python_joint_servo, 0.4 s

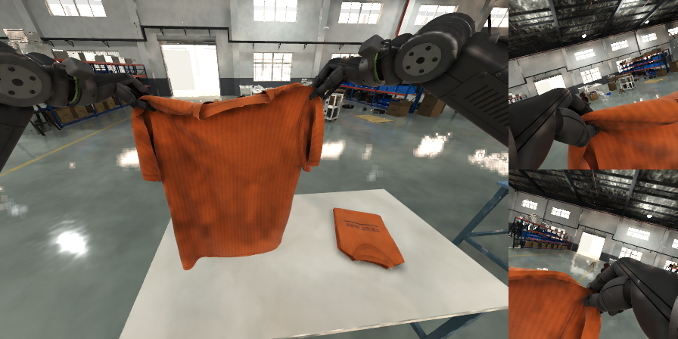R joints 122 57 -82 96 86 -52 52, 578 -189 1587, 44 51 -74, 86 0 51, 0, tips 13 37 105, 19 46 107, 4 44 106, -10 38 102, -23 40 92. L joints 88 49 -39 100 69 -70 47, 580 193 1560, 44 -51 -74, -86 0 -51, 0, tips 11 -42 101, 18 -48 105, 2 -49 106, -10 -41 103, -23 -43 92. Torso joints 941. Base. Head -5 30. Camera 145 -8 1636, 86 -7 -50, -9 -100 0
right.servo_j([2.125, 0.990, -1.439, 1.681, 1.502, -0.907, 0.903])
right.gripper.move(0.000)
right.move_thumb(0.013, 0.037, 0.105)
right.move_index(0.019, 0.046, 0.107)
right.move_middle(0.004, 0.044, 0.106)
right.move_ring(-0.010, 0.038, 0.102)
right.move_little(-0.023, 0.040, 0.092)
left.servo_j([1.529, 0.855, -0.676, 1.745, 1.210, -1.226, 0.819])
left.gripper.move(0.000)
left.move_thumb(0.011, -0.042, 0.101)
left.move_index(0.018, -0.048, 0.105)
left.move_middle(0.002, -0.049, 0.106)
left.move_ring(-0.010, -0.041, 0.103)
left.move_little(-0.023, -0.043, 0.092)
torso.move(0.941)
base.move(0.000, 0.000, 0.000)
head.move(-0.086, 0.524)

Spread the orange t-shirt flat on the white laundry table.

right.servo_j([2.132, 0.985, -1.440, 1.670, 1.511, -0.925, 0.894])
right.move_thumb(0.018, 0.075, 0.079)
right.move_index(0.015, 0.021, 0.094)
right.move_middle(0.004, 0.031, 0.098)
right.move_ring(-0.010, 0.039, 0.102)
left.servo_j([1.547, 0.870, -0.704, 1.745, 1.221, -1.221, 0.823])
left.move_thumb(0.018, -0.067, 0.084)
left.move_index(0.017, -0.027, 0.095)
left.move_middle(0.004, -0.037, 0.100)
left.move_ring(-0.010, -0.042, 0.103)
torso.move(0.940)
